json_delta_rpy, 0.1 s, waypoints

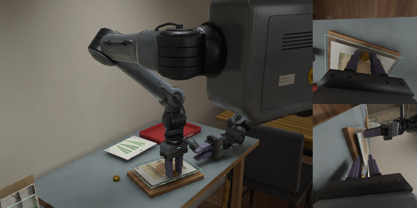R 399 -70 57, -6 99 -14, -1 14 99, 23. L 329 84 57, 0 0 -100, -19 98 0, 36. Base. Camera -587 641 682, 84 -45 -32, -47 -88 -1

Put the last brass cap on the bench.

{"right": {"position": {"x": -0.4, "y": 0.1, "z": 0.5}}, "left": {"position": {"x": 0.8, "y": -0.1, "z": 0.3}, "rotation": {"roll": 0.0, "pitch": 0.0, "yaw": 0.3}}, "base": {"forward": -0.2, "left": 0.5, "turn_left": 0.0}}
